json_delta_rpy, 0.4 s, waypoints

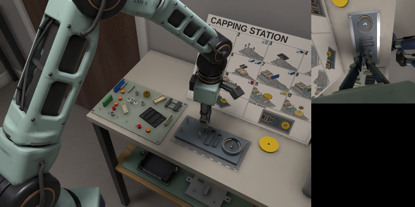R 348 -391 71, 0 0 -100, -91 42 0, 11. Base. Camera -205 -255 775, 67 1 -74, -5 -100 -6

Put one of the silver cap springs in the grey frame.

{"arm": {"position": {"x": -2.0, "y": 0.1, "z": -6.0}, "rotation": {"roll": -0.1, "pitch": 0.1, "yaw": 0.6}, "grip": 0.05}, "base": {"forward": 0.1, "left": 0.0, "turn_left": 0.0}}
